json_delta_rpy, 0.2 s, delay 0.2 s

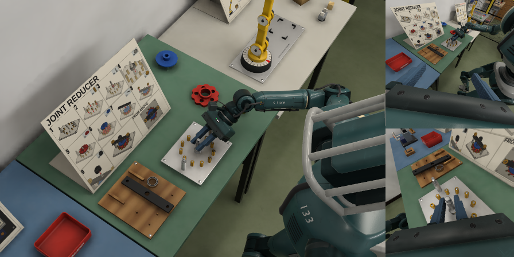R 434 -279 60, 57 57 -60, 71 -71 -1, 21. L 368 266 321, 13 -85 -51, -99 -13 -3, 110. Base. Camera 303 569 1363, 10 -57 -82, -97 -24 4

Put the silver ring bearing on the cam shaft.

{"right": {"position": {"x": 3.7, "y": 4.0, "z": 25.8}, "rotation": {"roll": -0.2, "pitch": 0.2, "yaw": 0.2}}}
